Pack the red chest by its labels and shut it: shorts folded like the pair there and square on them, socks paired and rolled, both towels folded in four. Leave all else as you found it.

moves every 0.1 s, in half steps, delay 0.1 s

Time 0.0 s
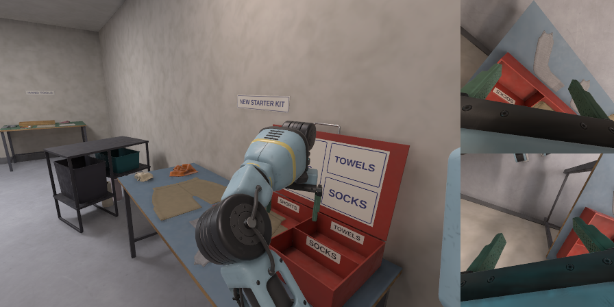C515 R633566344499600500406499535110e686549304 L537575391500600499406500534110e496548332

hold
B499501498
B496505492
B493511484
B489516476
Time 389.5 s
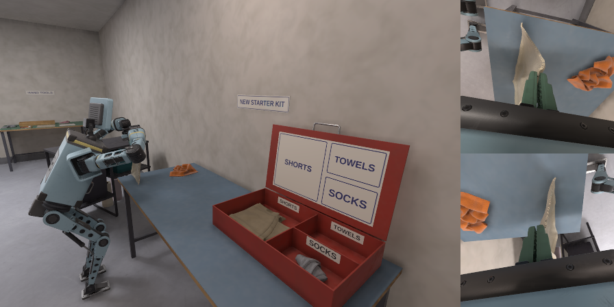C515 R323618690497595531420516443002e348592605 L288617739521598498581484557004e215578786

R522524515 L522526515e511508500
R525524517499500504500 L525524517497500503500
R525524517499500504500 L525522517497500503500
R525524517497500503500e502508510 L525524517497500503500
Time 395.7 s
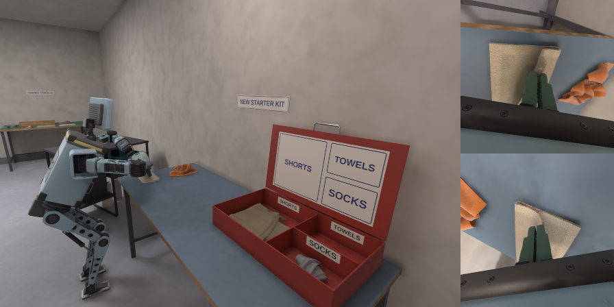C515 R335665700517587546453548426001e350616603 L300665750548586517571450550004e217601791

R478506488501492493500 L481504491504498498500
R477506487501494493500 L481504491504498498500
R478506488500494494500 L480504492504498498500
R480504489500492494500 L483506492
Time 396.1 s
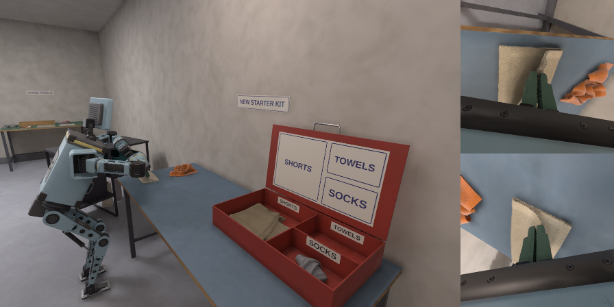C515 R331666698519586547458550425001e350616601 L297666748549585520570448549004e217602791

R483508489500492494500e499500499 L484510494504498498500
R488514492500494494500e500500497 L487514493
R490516493500494494500 L490516496503500497500
R488518495498494496500 L490518496504500496500
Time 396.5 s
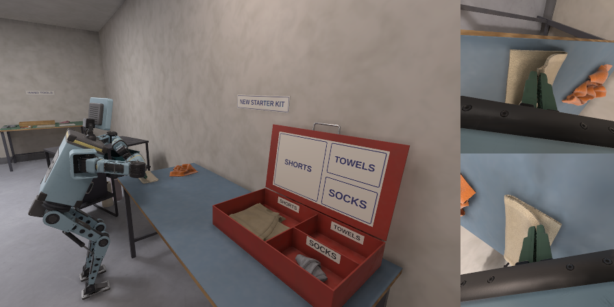C515 R327668696520585548464552422001e350617601 L293668746549584523569446549004e218603792

R488518495498492496500 L488518495e506510497
R490516493500492497500 L491516495504498498500e510506498
R491518495500496497500 L493518496504498498500e510508498
R494520495 L493518496
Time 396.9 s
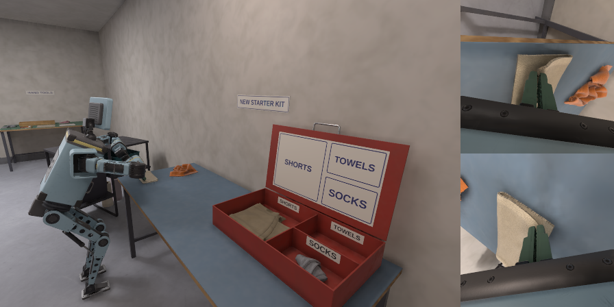C515 R324672694520585549470553420001e349618600 L291672746551582526567443547004e218605791

R496518499499502499500 L494516497503500497500
R496518496499502499500 L496518499504498498500
R497510497 L499510499
hold
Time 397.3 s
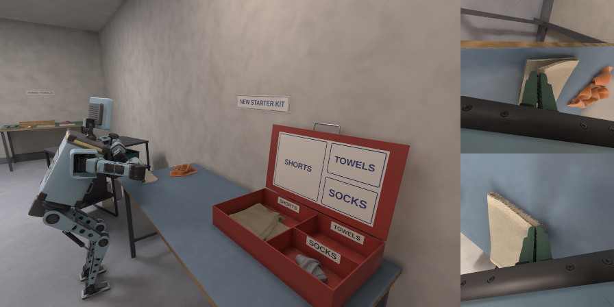C515 R323676694522585548470552420001e349621601 L289676745552581528566441547004e220608791

L500500500
hold
R500500500499500499510 L500500500500500500506
R500498503499500499508 L503498503
R503496506500500500516 L504496504500500500511
